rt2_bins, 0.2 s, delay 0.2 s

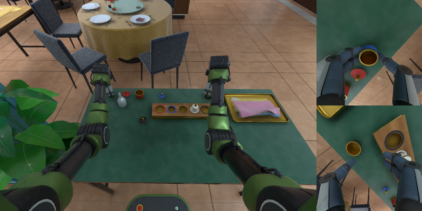R 705 -303 110, -4 1 -100, -89 44 3, 64, tips 0 -41 145, 12 40 146, -12 40 147. L 760 319 39, 0 1 -100, 91 41 0, 34, tips 0 26 145, 12 -25 147, -12 -25 147. Base. Head 0 52. Camera 111 0 727, 61 0 -79, 0 -100 0

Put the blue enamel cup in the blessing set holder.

0 134 122 121 128 127 127 125 128 128 128 128 128 128 128 128 128 128 128 128 128 128 128 217 128 128 128 128 128 128 128 128 128 128 128 128 128 128
